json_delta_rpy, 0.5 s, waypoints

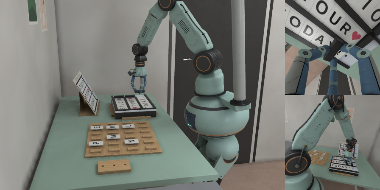R 269 -332 120, 1 1 -100, 11 -99 -1, 29, tips 0 -15 147, 20 16 148, -21 16 149. Base. Camera 612 1329 541, -20 -94 -26, -98 21 0

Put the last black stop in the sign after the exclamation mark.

{"arm": {"position": {"x": -20.0, "y": -73.8, "z": -21.3}, "rotation": {"roll": -0.5, "pitch": 0.3, "yaw": -8.1}, "grip": 0.10, "thumb": {"thumb_x": 0.0, "thumb_y": 9.4, "thumb_z": -4.5}, "index": {"index_x": -2.1, "index_y": -6.1, "index_z": -1.2}, "middle": {"middle_x": 1.4, "middle_y": -5.5, "middle_z": -1.0}}, "base": {"forward": 0.2, "left": -0.3, "turn_left": 0.0}}
